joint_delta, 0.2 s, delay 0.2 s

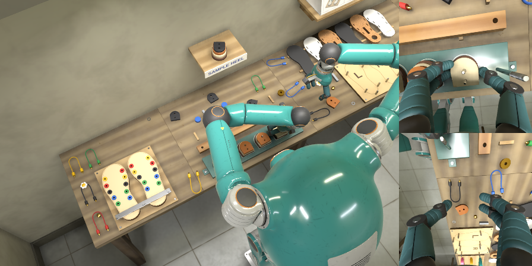R joints 76 92 -49 128 98 -89 57, 380 -300 143, 0 -1 -100, 100 0 0, 50, tips 0 -34 145, 12 33 147, -12 33 146. L joints 106 12 -85 106 -116 91 19, 349 -123 41, 35 0 -94, -17 -98 -6, 49, tips 0 34 146, 12 -29 146, -12 -35 147. Torso joints 435. Base. Camera -216 453 1475, 44 -17 -88, -46 -88 -6

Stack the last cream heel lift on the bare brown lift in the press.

R500500500500500500500501t500500500i500500500m500500500 L505503507504507504499504t500502500i500497500m500500500 B500500500
